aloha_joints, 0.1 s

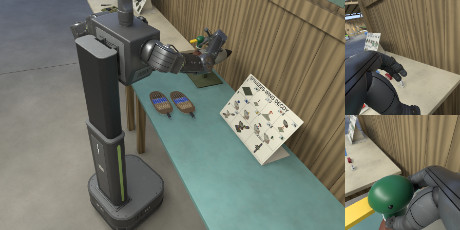R joints 59 3 -34 48 67 -60 13, 670 43 1081, -25 64 -73, 94 33 -3, 30, tips 14 12 105, 20 56 106, 7 55 105, -9 36 47, -18 35 43. L joints -4 60 2 113 19 -49 86, 545 429 1086, 57 -22 -79, -66 -69 -29, 50, tips 12 -7 104, 20 -70 105, 6 -70 105, -8 -34 55, -18 -33 50. Torso joints 855. Base. Camera -621 -886 1888, 56 48 -67, 70 -71 8
[-0.073, 1.053, 0.034, 1.968, 0.333, -0.852, 1.494, 0.62, 0.012, -0.007, 0.104, 0.020, -0.070, 0.105, 0.006, -0.070, 0.105, -0.008, -0.034, 0.055, -0.018, -0.033, 0.050, 1.032, 0.053, -0.586, 0.843, 1.161, -1.050, 0.220, 0.38, 0.014, 0.012, 0.105, 0.020, 0.056, 0.106, 0.007, 0.055, 0.105, -0.009, 0.036, 0.047, -0.018, 0.035, 0.043, 0.855, 0.000, 0.000, 0.000]

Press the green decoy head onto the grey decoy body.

[-0.074, 1.053, 0.034, 1.969, 0.333, -0.853, 1.494, 0.62, 0.012, -0.008, 0.104, 0.019, -0.070, 0.105, 0.006, -0.070, 0.106, -0.008, -0.034, 0.056, -0.018, -0.033, 0.050, 1.060, 0.012, -0.570, 0.724, 1.203, -1.038, 0.108, 0.19, 0.017, 0.041, 0.097, 0.018, 0.041, 0.100, 0.005, 0.041, 0.098, -0.009, 0.035, 0.047, -0.018, 0.035, 0.043, 0.855, 0.000, 0.000, 0.000]
